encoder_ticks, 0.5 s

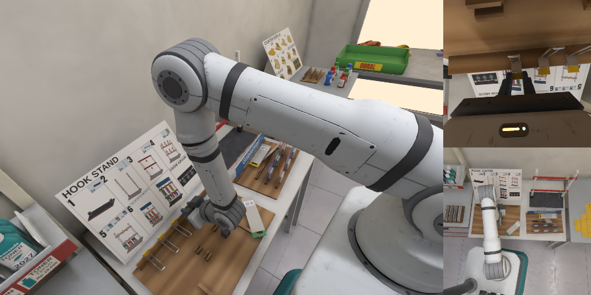R joints -17 69 125 8 -69 2, 566 123 794, 82 12 -56, -14 99 0, 21. Torso joints 607. Base. Camera 155 319 1415, 56 -53 -64, -73 -68 -8
1858,2830,3468,2135,1258,2074,21,607,0,0,2048

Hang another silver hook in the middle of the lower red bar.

1927,2717,3548,2075,1292,2054,16,607,0,0,2048
